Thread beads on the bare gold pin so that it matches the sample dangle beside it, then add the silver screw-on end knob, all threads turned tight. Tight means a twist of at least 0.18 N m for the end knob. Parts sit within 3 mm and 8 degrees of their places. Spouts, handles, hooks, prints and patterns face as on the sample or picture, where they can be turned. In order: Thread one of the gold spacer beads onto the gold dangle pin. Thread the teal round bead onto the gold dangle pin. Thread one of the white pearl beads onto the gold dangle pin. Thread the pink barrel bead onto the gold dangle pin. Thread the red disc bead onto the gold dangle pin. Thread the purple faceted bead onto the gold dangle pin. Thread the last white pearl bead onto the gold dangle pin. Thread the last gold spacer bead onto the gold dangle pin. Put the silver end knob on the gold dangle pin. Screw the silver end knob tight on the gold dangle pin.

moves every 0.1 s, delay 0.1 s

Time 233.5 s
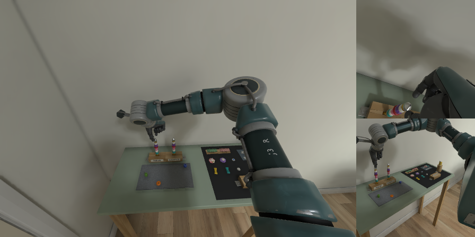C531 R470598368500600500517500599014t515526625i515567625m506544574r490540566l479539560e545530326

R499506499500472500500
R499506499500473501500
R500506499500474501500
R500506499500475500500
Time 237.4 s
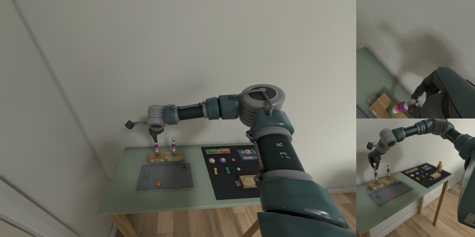C531 R470603368501600500472500596000t513538623i516561625m506545563r490542557l478541552e557535326

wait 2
R500499499
Rt510537479r500501500
R500499499500502500500
R499499499500506500500
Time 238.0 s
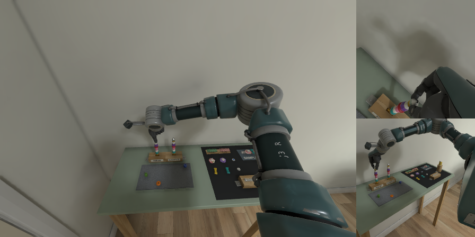C531 R470603368500600500477500597000t512538623i516561625m506545563r490542556l478542551e556533326

R499499498500509500500
R499499498500510500500
R500499499500508500500t512537479
R500499499
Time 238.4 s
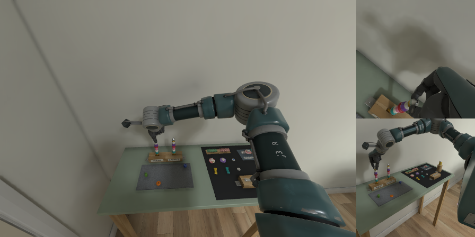C531 R470603368500600500487500599000t511538623i516561625m506545563r490543556l478542551e553533326

hold
hold
R499499498500503499500
R499499498500506499500t514537479
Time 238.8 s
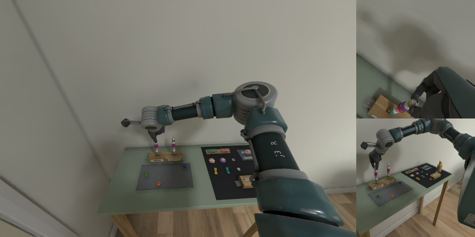C531 R470603368500600500491500600000t511538623i516560625m506545563r490543556l478542551e553533326

R499499499500507499500
R499499499500507500500
R499499498500505500500
Rt516538478i508463478
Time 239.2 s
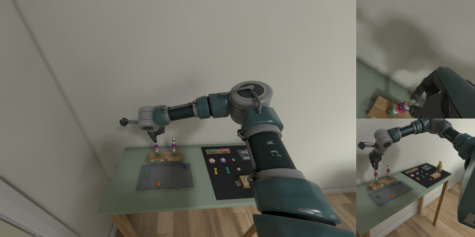C531 R470603368500600500500500600000t510538623i517560625m506545563r490543556l478542551e550533327

hold
hold
R500499499500502500500
R500499499500503500500
